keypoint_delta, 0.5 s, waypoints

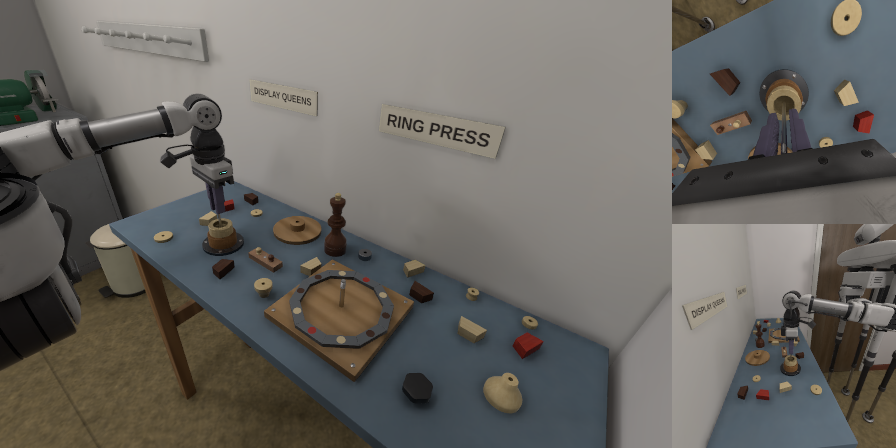R -273 385 693, 0 100 0, -71 0 70, 16. Base. Camera 498, 2 52 85, 100 -5 0

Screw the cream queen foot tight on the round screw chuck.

R501500501508500493486500501 B500500500
